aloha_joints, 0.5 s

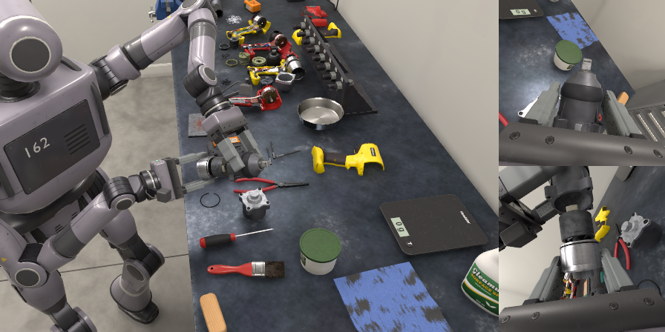R joints 30 -9 -44 103 -149 44 47, 442 185 148, 44 89 -7, 46 -29 -84, 54. L joints -46 129 55 114 -109 45 83, 550 209 211, 77 -21 -60, -1 -95 32, 63. Torso joints 340. Camera 990 -400 876, -43 60 -67, 82 58 0
[-0.803, 2.259, 0.968, 1.988, -1.908, 0.778, 1.454, 0.67, 0.531, -0.159, -0.769, 1.791, -2.596, 0.767, 0.829, 0.58, 0.340]

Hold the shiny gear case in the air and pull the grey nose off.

[-0.753, 2.093, 0.931, 1.868, -1.576, 0.878, 0.768, 0.52, 0.529, -0.159, -0.770, 1.796, -2.598, 0.762, 0.827, 0.42, 0.340]
